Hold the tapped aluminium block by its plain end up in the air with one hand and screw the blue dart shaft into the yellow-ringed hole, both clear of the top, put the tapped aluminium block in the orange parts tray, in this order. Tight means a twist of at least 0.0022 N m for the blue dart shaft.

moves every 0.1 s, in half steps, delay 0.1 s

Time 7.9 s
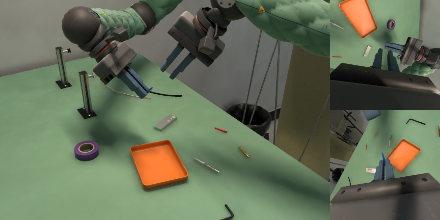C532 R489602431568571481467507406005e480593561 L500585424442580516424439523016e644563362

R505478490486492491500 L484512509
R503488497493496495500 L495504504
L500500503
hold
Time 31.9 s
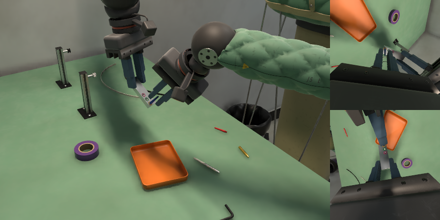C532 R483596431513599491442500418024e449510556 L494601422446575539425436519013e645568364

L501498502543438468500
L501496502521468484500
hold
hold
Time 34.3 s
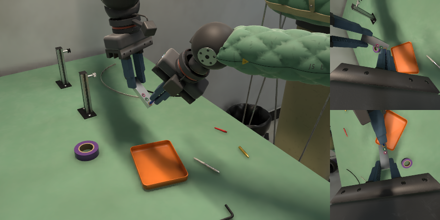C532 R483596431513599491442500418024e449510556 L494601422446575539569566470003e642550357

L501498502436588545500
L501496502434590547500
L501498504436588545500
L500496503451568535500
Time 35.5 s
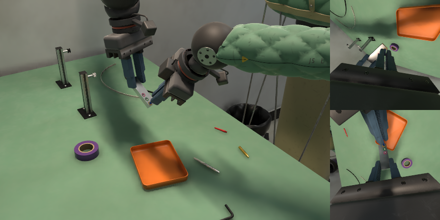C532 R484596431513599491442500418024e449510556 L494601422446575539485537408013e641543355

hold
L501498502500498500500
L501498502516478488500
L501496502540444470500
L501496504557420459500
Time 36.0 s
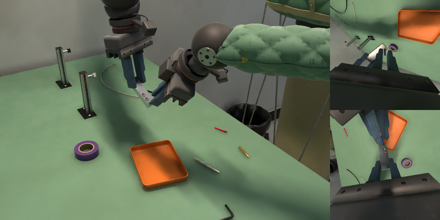C532 R484596431513599491442500418024e449510556 L494601422446575539498545411013e641544355

L501496504561412455500
L501498504564410455500
L501498502564412455500e492524509
L501498502564412455500
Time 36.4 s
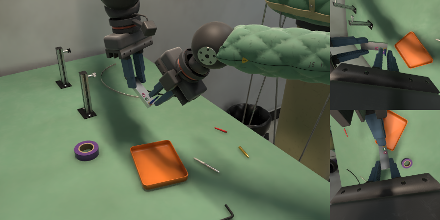C532 R484596431513599491442500418024e449510556 L494601422446575539560566456013e642548356

L500496503563410453500
L501498504563412453500
L500496503564410455500
L501498502564410455500e495524510
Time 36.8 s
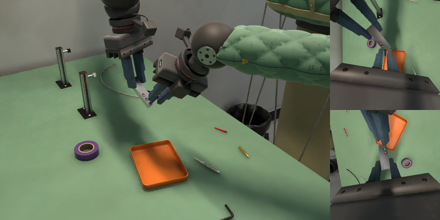C532 R483596431513599491442500418024e449510556 L494601422446575539584544531013e642552358

L501496502564410455500
L503498503566410453500
L501498504564412455500
L500498503564412455500e492524512
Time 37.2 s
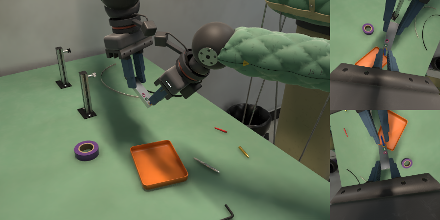C532 R484596431513599491442500418024e449510556 L494601422446575539551493586013e644557359

L501498502563412453500
L501496502563412453500
L500498503564412455500
L500498503564410455500
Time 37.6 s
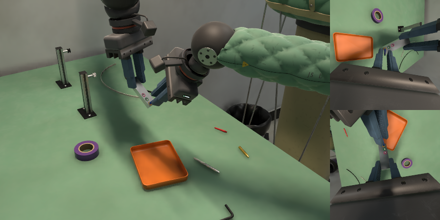C532 R483596431513599491442500418024e449510556 L494601422446575539483446582013e644562361

L503498503564410455500e493528514
L501496502564410455500
L501498502564410455500
L500496503564410455500
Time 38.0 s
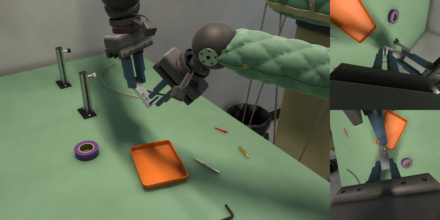C532 R484596431513599491442500418024e449510556 L494601422446575538427435524013e645567364

L501496504551428464487
L501498504528462481500
L501498502
L501498502
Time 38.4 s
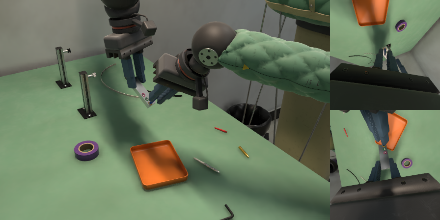C532 R483596431513599491442500418024e449510556 L494601422446575539416452475004e645573367

hold
hold
L501496502485518510500e488488495
L501496502461552526500
L501496502442580540500
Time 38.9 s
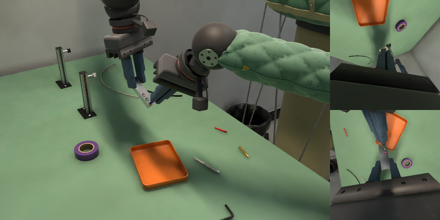C532 R484596431513599491442500418024e449510556 L494601422446575539416450480003e645572366

L501498502436588545500
L501498502436590545500
L501496502436588545500e485472489
L501496502434590547500
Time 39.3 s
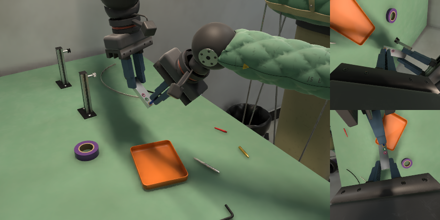C532 R484596431513599491442500418024e449510556 L494601422446575539444434549003e644567363

L503498503434590547500
L503498503434590547500
L501496502434590547500
L500496503434590547500e484472490
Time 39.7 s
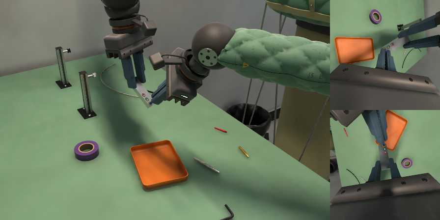C532 R484596431514599491442500418024e449510556 L494601422446575538509460591003e644561361

L500496503436588545500
L501496502436590545500
L503498503436590545500
L501496502436588545500
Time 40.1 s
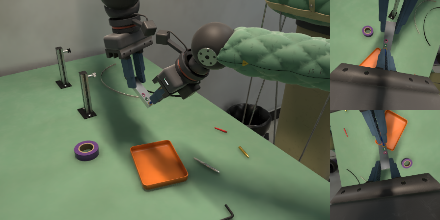C532 R483596431513599491442500418024e449510557 L494601422446575539569513571003e643555359

L501498504436588545500e485480495
L500496503434588547500
L500496503434588547500
L501496502436590545500
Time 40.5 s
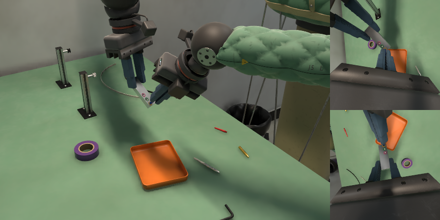C532 R483596431513599491442500418024e449510556 L494601422446575538582557503003e642551357

L503496503434592547500
L503498503436590548500e486482496
L503498503437588547500
L501496502436590545500
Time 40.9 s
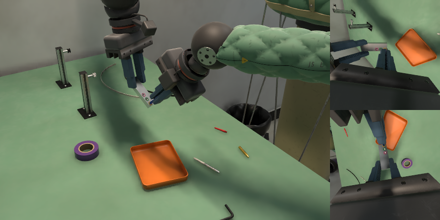C532 R484596432514599491442501418024e449510557 L494601422446575538540563433003e641547356

L501496502445574537500
L501498502470540521500
L503498503
hold
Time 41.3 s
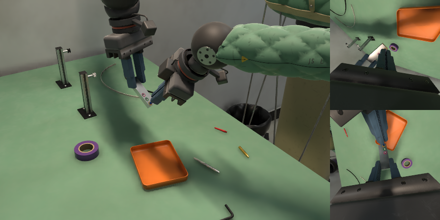C532 R484596431514599491442500418024e448510557 L494601422446575538486537408003e641544355

hold
L501498502500500500510
hold
hold
hold
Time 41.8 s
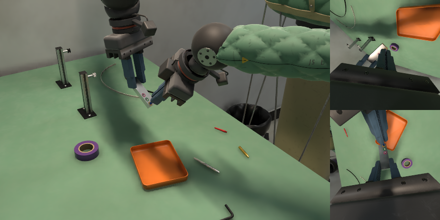C532 R484596431514599491442500418024e449510556 L494601422446575539485537408004e641544355

L501496504
hold
L500496503511484491500
L501496502536450474500
L501498502555422460500e492518507
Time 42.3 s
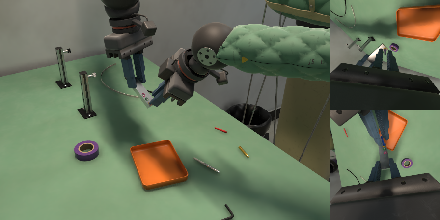C532 R483596431513599491442500418024e449510556 L494601422446575538489539409013e641544355

L503498503564412455500
L500496503564410455500
L501498504564412455500
L500496503563412453500e494522508
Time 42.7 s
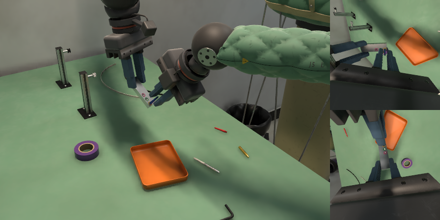C532 R484596431513599491442500418024e449510556 L494601422446575539551566445013e642548356

L501498502564410452500
L500498503564410455500
L501498504564412455500
L501496504564412455500e492522509
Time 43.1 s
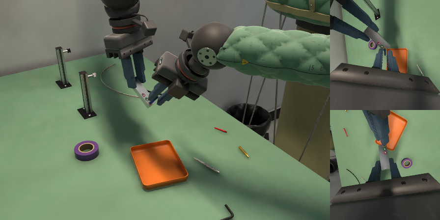C532 R483596431513599491442500418024e449510556 L494601422446575538584551519013e642552358

L501496502563410453500
L501498502561412455500
L501498504566410453500
L500496503564412455500
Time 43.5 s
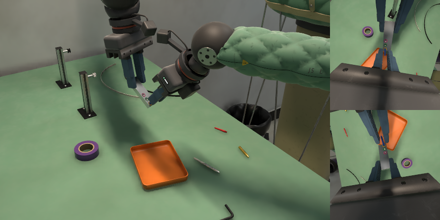C532 R484596431513599491442500418024e449510556 L494601422446575538560502580013e643557359

L501498502564410455500e492526512
L501498502566410453500
L503498503564412455500
L503498503564412455500
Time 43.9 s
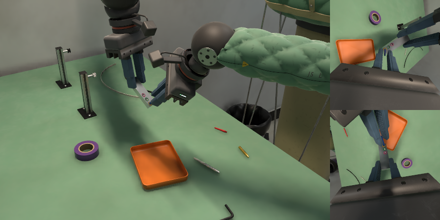C532 R483596431513599491442500418024e449510556 L494601422446575539496452587013e644562361

L500496503563410453500e492528515
L500496503563410453500
L500498503566410453500
L501498502566410453500e495534518
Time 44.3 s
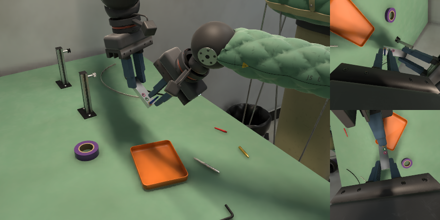C532 R483596431513599491442500418024e449510556 L494601422446575538435434538013e644567364

L501498502554424461487
L501496502530456479500
hold
hold
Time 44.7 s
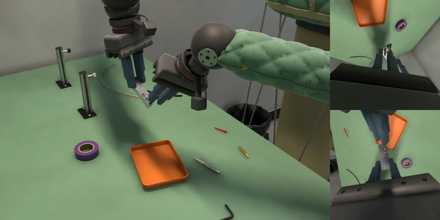C532 R483596431513599491442500418024e449510556 L494601422446575539416452476013e645572366

hold
hold
L500498503490514506500
L500498503467546523500
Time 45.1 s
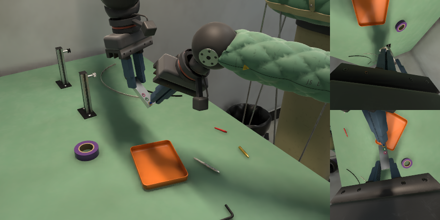C532 R483596431513599491442500418024e449510556 L494601422446575538416452475003e645572367

L500498503446574539500e487474488
L503496503437586544500
L503496503436588545500
L503498503436590545500
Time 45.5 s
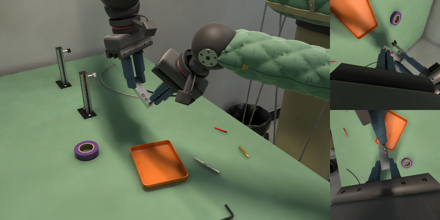C532 R483596431513599491442500418024e449510556 L494601422446575538430435528003e645568364

L500498503436590545500
L500498503434590547500e484474490
L501496502434590547500
L503496503434590547500
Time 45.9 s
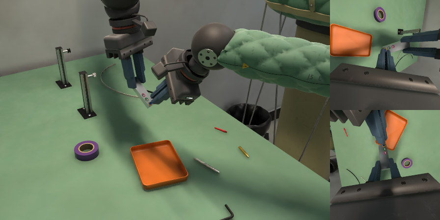C532 R483596432513599491442500418024e449510556 L494601422446575539488448584003e644562362

L503498503434590547500
L500498503434590547500
L501498502436588545500e483476493
L501496502436588545500
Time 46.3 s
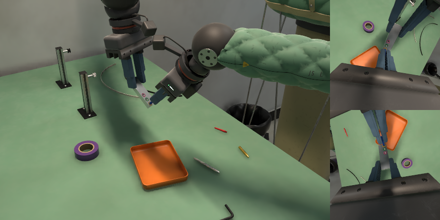C532 R484596432513599491442500418024e449510556 L494601422446574539555497583003e643558360

L501498502434588547500
L500498503434590547500
L501498504436588545500e482480495
L500496503433588545500
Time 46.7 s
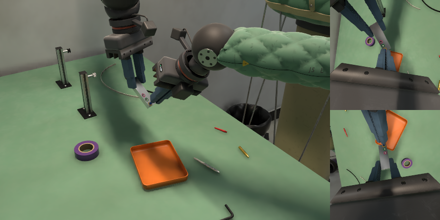C532 R484596431513599491442500418024e449510556 L494601422446574539584547527003e643553358

L501496502434590547500
L501496502434590547500
L501498504434590547500
L501498504434590547500e485482498
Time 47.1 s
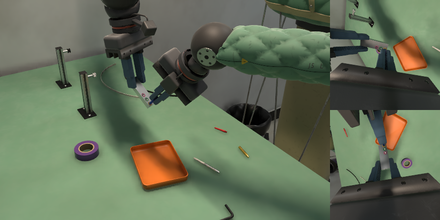C532 R483596431513599491442500418024e449510557 L494601422446575539557566452003e642548356

L501498502436588545500
L501496502443580541500
L501498502466548525500
L500496503487518509500
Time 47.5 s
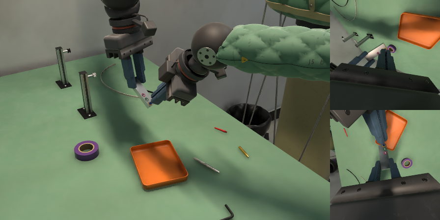C532 R484596431513599491442500418024e449510556 L494601422446575538494542410003e641544355

hold
hold
L503498503500500500510
hold
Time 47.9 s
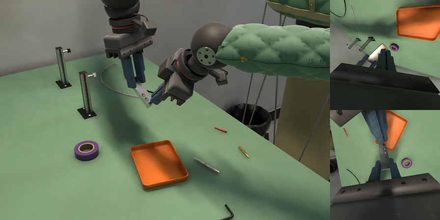C532 R483596431513599491442500418024e449510556 L494601422446575538486537408003e640544355

hold
hold
L500496503508488493500
L500496503531458478500
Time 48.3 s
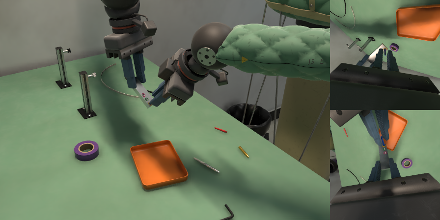C532 R484596431513599491442500418024e449510556 L494601422446575538486537408013e641544355

L501498502551428464500e492518507
L501498502563412456500
L500496503564410455500
L501498504564412455500e492524509
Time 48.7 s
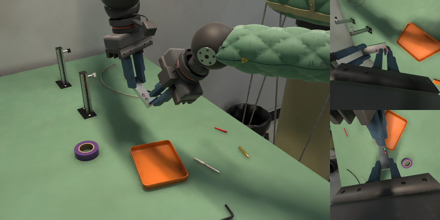C532 R483596431513599491442500418024e449510556 L494601422446575538540563434013e641546356

L503496503566410453500
L501498502564410452500
L501498502563410453500
L500496503564410455500e492526509
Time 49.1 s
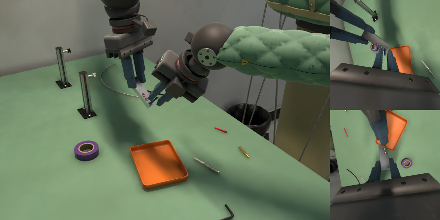C532 R484596431513599491442500418024e449510556 L494601422446575539582557504013e642551357

L501498504564410455500
L501498504564412455500
L500496503566410453500
L501498502566410453500e494524511
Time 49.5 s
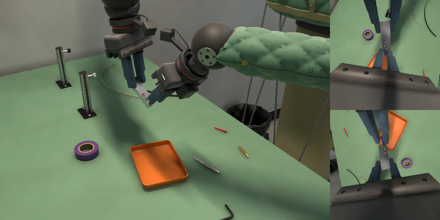C532 R483596431513599491442500418024e449510556 L494601422446575539569513572013e643555359

L501498502564410455500
L501498502563412453500
L503498503566410453500
L501496502564412455500
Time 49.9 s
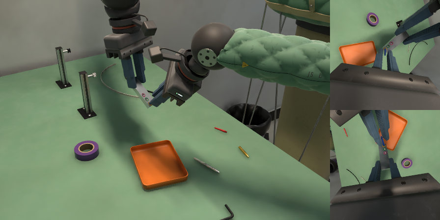C532 R484596431513599491442500418024e449510556 L494601422446575539508459591013e644560361

L503498503564412455500e493526514
L500496503563412453500
L500496503561412455500
L500498503563412456500
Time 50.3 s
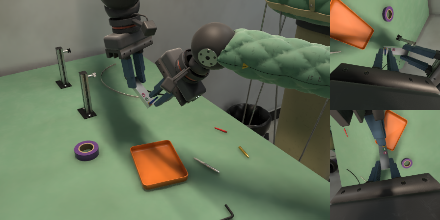C532 R484596431513599491442500418024e449510556 L494601422446575539443434549013e644565363

L503498503564410455500
L503498503560418459487e492526515
L501498502537448473500
hold
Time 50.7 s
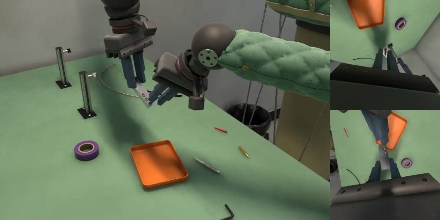C532 R483596431513599491442500418024e449510556 L494601422446575539416450479013e645571366

hold
L503498503494508505500
L503496503472538519500
L503496503449570536500
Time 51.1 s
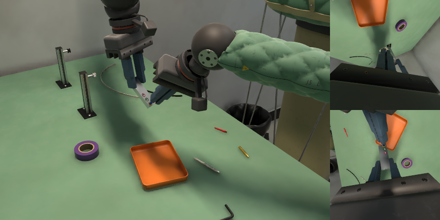C532 R484596432514599491442501418024e449510556 L494601422446575539416449481003e645571366

L500496503437586544500
L501498502434590547500
L501498502436590545500e487472488
L503498503436588545500
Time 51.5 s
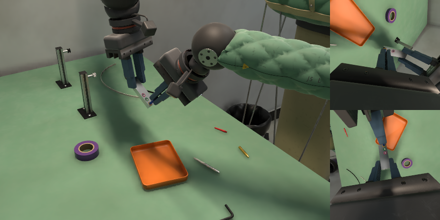C532 R484596431514599491442500418024e449510556 L494601422446575538445434551003e644567364

L501498504434590547500
L503498503433590545500
L501496502435590544500
L501496502435590544500e484472490
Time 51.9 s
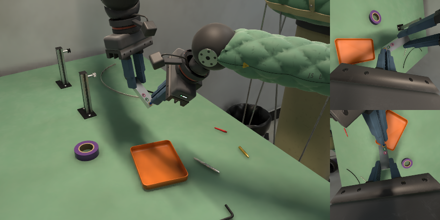C532 R484596431514599491442501418024e449510556 L494601422446575538512462592003e644562361

L503498503437588544500
L503498503434590547500
L503498503434590547500
L501498502436588545500e483478493
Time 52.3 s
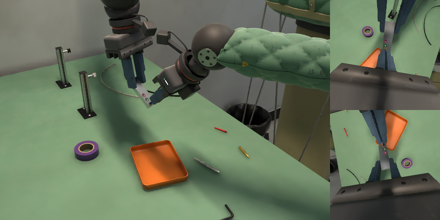C532 R484596431514599491442501418024e449510556 L494601422446575539570515570003e643556359

L501496502436590545500
L501498502436588545500
L501498504434588547500
L503498503434590547500
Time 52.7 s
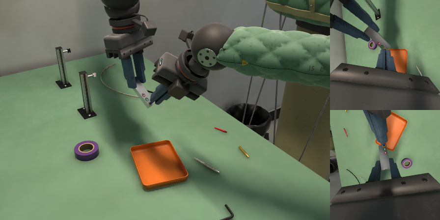C532 R484596431513599491442500418024e449510557 L494601422446575539581558501003e642551357

L501496502436588545500e483478496
L501496502436590545500
L500498503436588545500
L501498504434588547500
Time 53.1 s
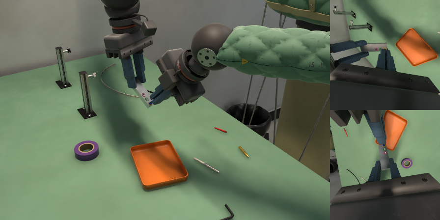C532 R484596431514599491442500418024e449510556 L494601422446575539538563432003e641547356

L503498503437584544500
L503496503461554526500e486490499
L501496502485522510500
hold
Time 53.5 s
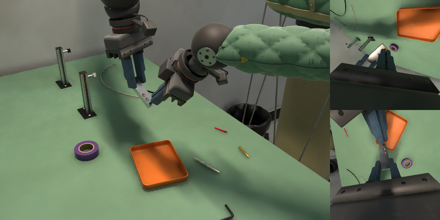C532 R484596431514599491442500418024e449510556 L494601422446575538486537408003e641544355

hold
L503498503500500500510
hold
hold
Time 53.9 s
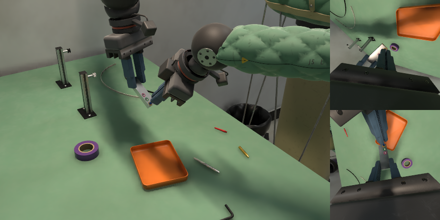C532 R484596431514599491442500418024e449510556 L494601422446575539485537408010e641544355

hold
L500496503505494496500
L500496503524466482500
L500498503545434466500
